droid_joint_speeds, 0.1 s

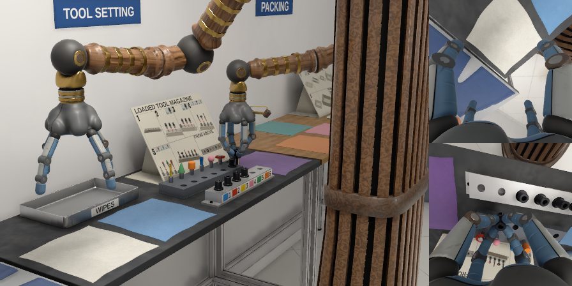R joints 79 41 -123 108 34 -84 -8, 466 -224 114, 1 0 -100, 56 83 0, 17, tips 0 -17 178, 18 0 178, 0 19 178, -19 1 178. L joints -23 43 99 108 -43 -97 5, 438 568 231, 0 0 -100, 0 -100 0, 195, tips 0 110 179, 110 0 179, 0 -110 179, -110 0 179. Torso joints 696. Base. Camera -584 1523 648, 53 -81 -24, -84 -55 0

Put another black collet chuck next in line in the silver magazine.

[0.22, 0.10, -0.29, 0.20, -0.06, 0.04, 0.11, 0.99, 0.000, 0.000, 0.000, 0.000, 0.000, 0.000, 0.000, 0.000, 0.000, 0.006, -0.009, -0.005, 0.00, 0.00, 0.00, 0.00, 0.00, 0.00, 0.00, 0.00, 0.000, 0.000, 0.000, 0.000, 0.000, 0.000, 0.000, 0.000, 0.000, 0.000, 0.000, 0.000, 0.000, 0.000, 0.000, 0.00]
